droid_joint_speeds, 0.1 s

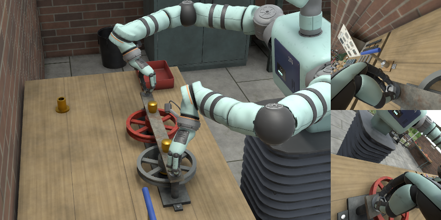R joints 80 58 -67 73 162 -112 -61, 514 -222 116, 0 1 -100, -61 79 1, 11, tips 16 27 104, 19 49 104, 3 51 104. L joints 93 60 -84 112 107 -125 173, 512 222 115, 1 0 -100, -55 -84 0, 11, tips 12 -28 103, 20 -53 105, 3 -50 103. Torso joints 217. Base. Camera 760 1247 970, -18 -83 -53, -98 21 0

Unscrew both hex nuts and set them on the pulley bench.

[-0.04, 0.04, 0.02, 0.05, -0.06, 0.15, 0.09, 0.86, 0.001, -0.024, 0.006, 0.007, 0.018, 0.006, -0.001, 0.011, 0.005, -0.06, 0.04, 0.08, 0.04, -0.11, 0.06, -0.23, 0.86, -0.001, 0.026, 0.005, 0.002, -0.021, 0.005, -0.003, -0.015, 0.000, 0.000, 0.000, 0.000, 0.00]
